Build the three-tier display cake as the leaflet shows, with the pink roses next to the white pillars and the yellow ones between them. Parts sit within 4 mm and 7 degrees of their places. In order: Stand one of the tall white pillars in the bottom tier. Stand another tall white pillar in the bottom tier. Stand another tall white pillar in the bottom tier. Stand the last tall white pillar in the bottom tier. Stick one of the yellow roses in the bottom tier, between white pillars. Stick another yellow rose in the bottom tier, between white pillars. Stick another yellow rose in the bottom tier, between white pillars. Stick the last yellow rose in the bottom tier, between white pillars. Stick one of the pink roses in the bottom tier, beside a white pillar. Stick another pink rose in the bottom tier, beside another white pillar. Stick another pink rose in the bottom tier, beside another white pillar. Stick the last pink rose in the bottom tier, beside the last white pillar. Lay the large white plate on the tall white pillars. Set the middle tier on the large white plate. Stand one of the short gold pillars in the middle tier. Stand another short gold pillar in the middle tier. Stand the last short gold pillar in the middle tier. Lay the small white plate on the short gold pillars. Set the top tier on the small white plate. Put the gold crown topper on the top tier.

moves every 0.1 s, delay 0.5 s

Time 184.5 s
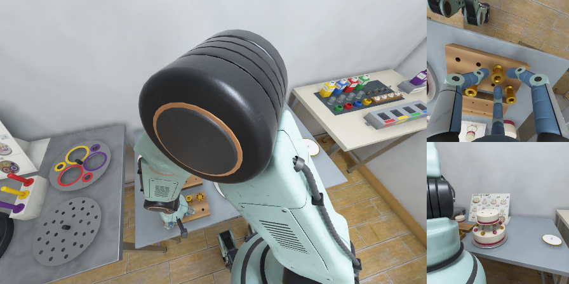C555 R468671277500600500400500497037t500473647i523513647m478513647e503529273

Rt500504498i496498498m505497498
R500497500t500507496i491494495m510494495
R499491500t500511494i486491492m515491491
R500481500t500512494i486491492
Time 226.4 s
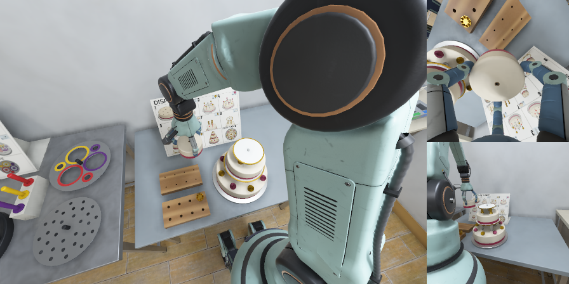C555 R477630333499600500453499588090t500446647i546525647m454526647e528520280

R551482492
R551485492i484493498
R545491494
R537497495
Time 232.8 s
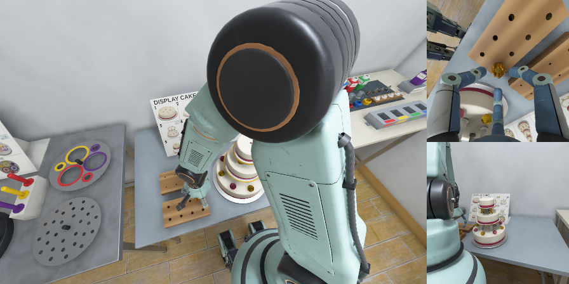C555 R486668295500600500453500588046t500468647i527516647m473516646e516525281

R499515501
R500515500
R501513500
R500511500
R500508500t500505500i496498500m504497500
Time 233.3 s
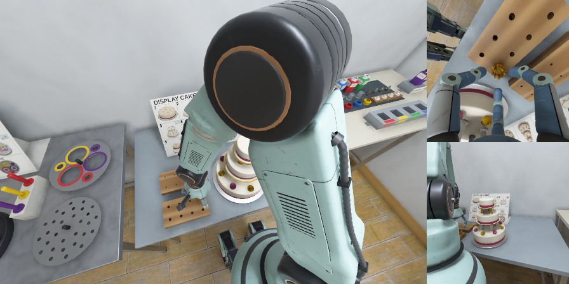C555 R486669296500600500453500588047t500468647i527516647m473516646e515526282

R500505500
Rt500505500i496498500m504497500
R500501500t500505500i496498500m504498500
Rt500505500i496498500m504498500
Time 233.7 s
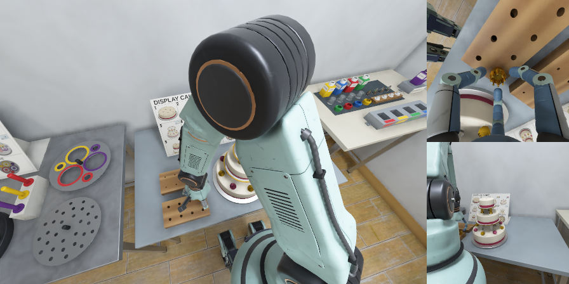C555 R486676296500600500453500588047t500468647i527516647m473516646e511530285

Rt500505500i496497500m504498500
Rt500503500i496497500m504498500
R500499500t500502499i498499499m502499499
R500493500t500506497i493496496m507496496
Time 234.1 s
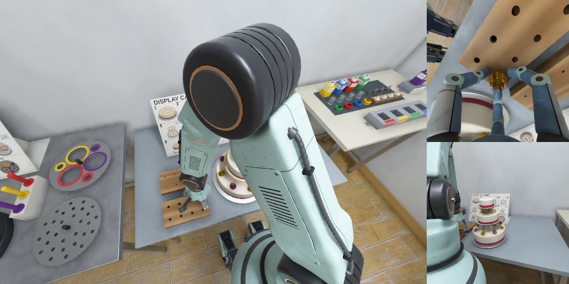C555 R486678296500600500453500588038t500473647i524514647m477513646e509532287

R500486500t500511496i488493494m512493494
R500476500t500512495i486492493m514492493
R501467500
R504457502t500509496i489494495m511493495
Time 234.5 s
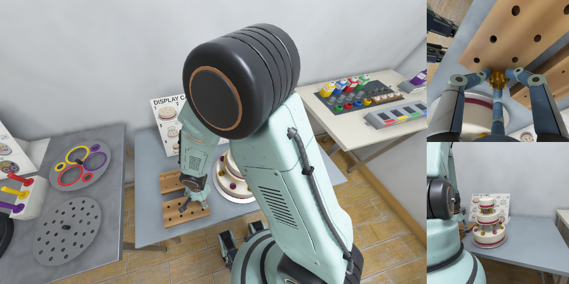C555 R486678296500600500453500588030t500477647i520512647m480512647e509532287

R507451504t500507497i490494496m509494496
R511449507t500509496i489493495m511493495
R514448509t500510496i488493495m512492495
R518451512i487492494m513492494
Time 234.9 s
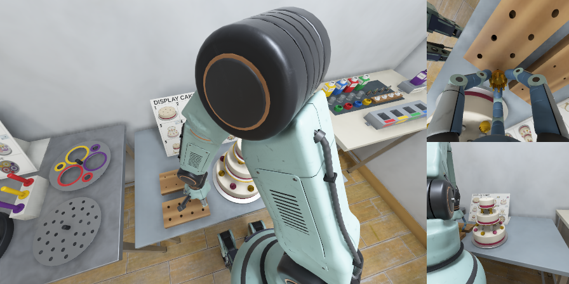C555 R486670296500600500453500588028t500479646i519511646m481511646e513528283

R521452514
R524455515
R527456517
R530459519
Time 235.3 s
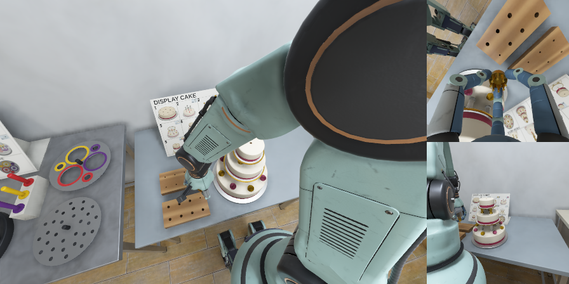C555 R490649298499600500453500588028t500479646i519511646m481511646e529516272

R531462520
R534463522
R536466524
R538471524
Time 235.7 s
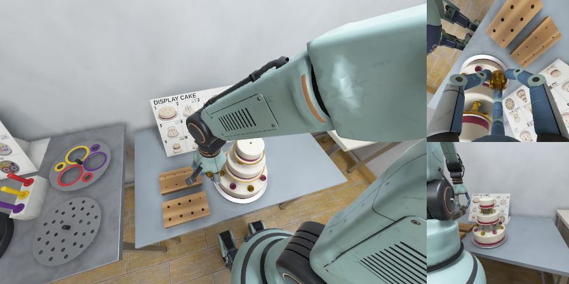C555 R499628304499600500452500588028t500479646i519511646m481511646e546510259

R539475526
R537485524
R530496520
R520506513
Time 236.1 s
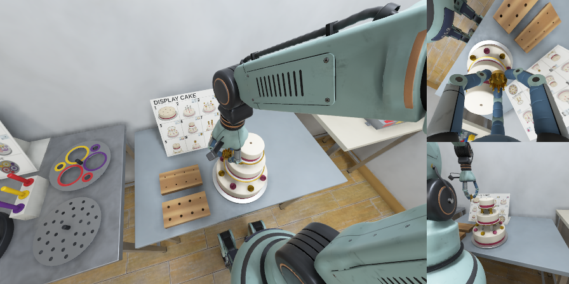C555 R513612313499600500452500588028t500479646i519511646m481511646e554508248

R510511507
R504509503t500509496i489494495m510493495
Rt500507497i491495496m508494496
hold
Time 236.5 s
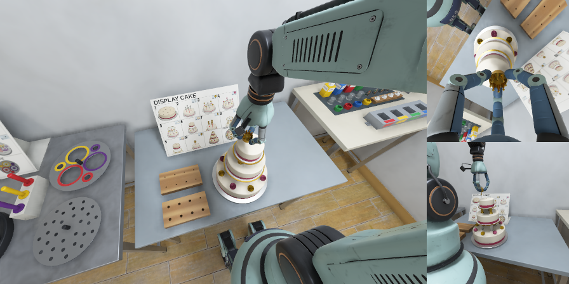C555 R529603323499600500452500588028t500479646i519511646m481511646e552508245

Rm509495496
R500501500t500508497
R500504499
R500507497
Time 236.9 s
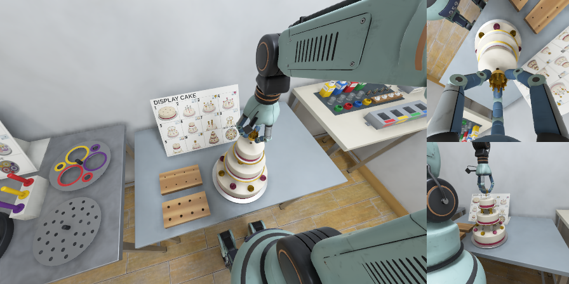C555 R533606326500600500453500588028t500479646i519511646m481511646e551508248

R500508498
R500509499
R500509501
R500509501
R500508501
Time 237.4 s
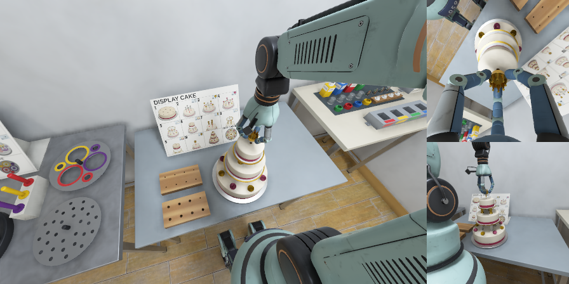C555 R533607325500600500453500588028t500478646i519511646m481511646e551508248

R500507501
R500506500
R500504500
hold
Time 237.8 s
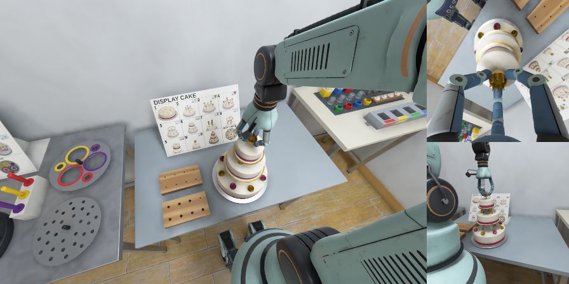C555 R533611325500600500453500588028t500478646i519511646m481511646e550509249

hold
hold
Rt500504498i496497498m504497498
Rt500501500i499500500m501500500
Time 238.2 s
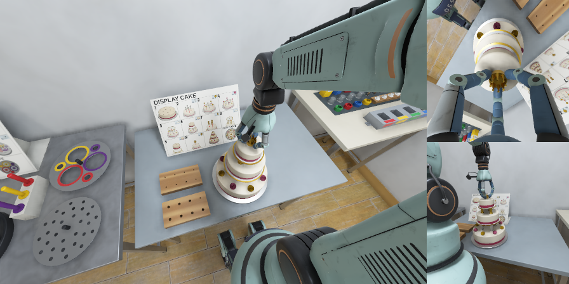C555 R533614325500600500453500588028t500478646i519511646m481511646e550509251

Rt500498500i502501500m498501500
Rt500496500i503502500m497502500
Rt500491500i507504500m493504500
hold
Ri504502500
hold
R500497500
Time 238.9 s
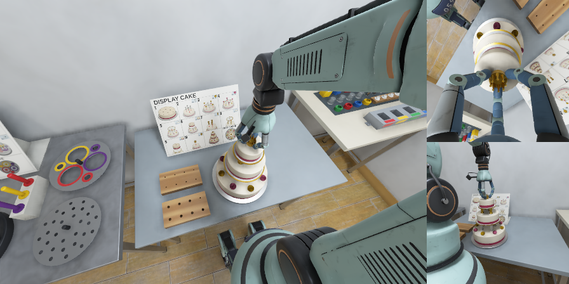C555 R533614325500600500453500588031t500477647i521512646m479512646e550509252

R500490500
R501481500
R502473499
R513472499t500488500i511506500m490506500
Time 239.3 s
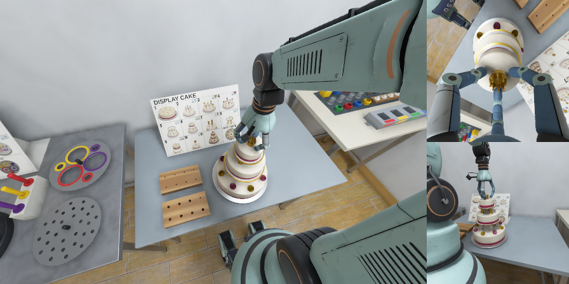C555 R533614325500600500453500588046t500469647i527516646m473515646e550509252

R532476498t500479500i519511500m482511500
R546481497
R551487496m490506500
R548491496
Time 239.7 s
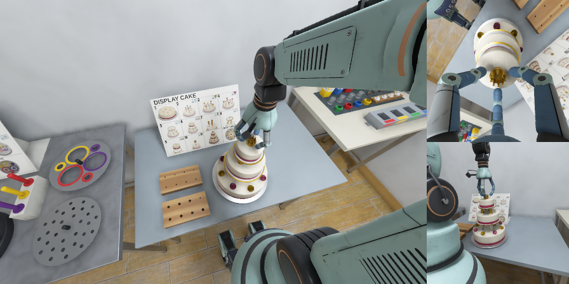C555 R533610325500600500453500588047t500468647i527516646m473516647e550509249

R540494497
R532496498
R524498499
R514499499
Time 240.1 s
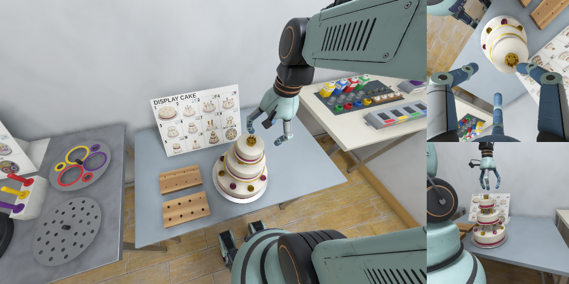C555 R545599325500600500453499588082t500450647i542524647m458524647e550508242

hold
R501500500
hold
hold
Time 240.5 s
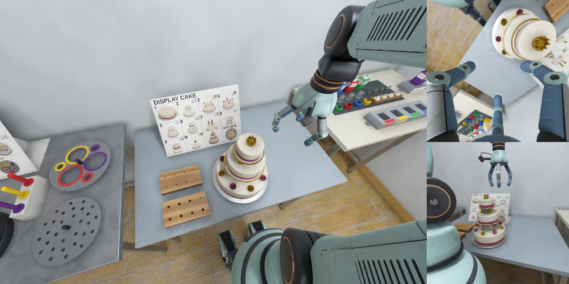C555 R563596324499600500453500588089t500448647i546526646m455527647e546508242

hold
hold
hold
hold
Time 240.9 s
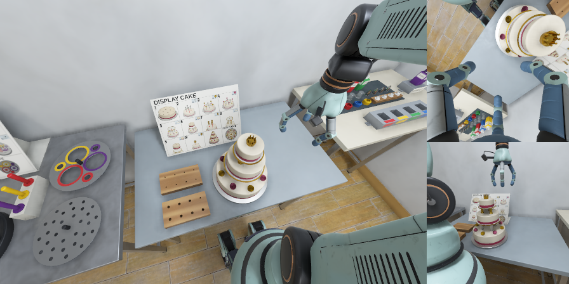C555 R567595323500600500453500588089t500447647i546526646m454527647e545509243

hold
hold
hold
hold
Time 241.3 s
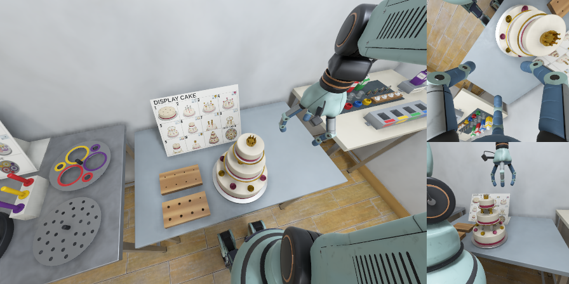C555 R567595323500600500453500588089t500447647i546526646m454527647e545509243

hold
hold
hold
hold
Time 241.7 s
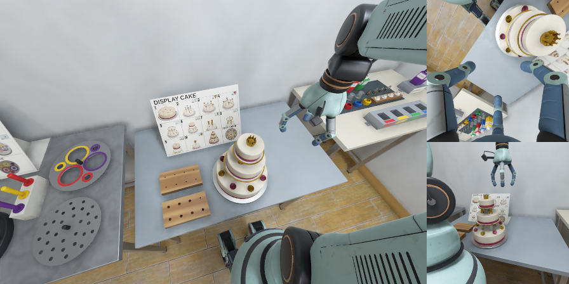C555 R567595323500600500453500588089t500447647i546526646m454527647e545509243

done
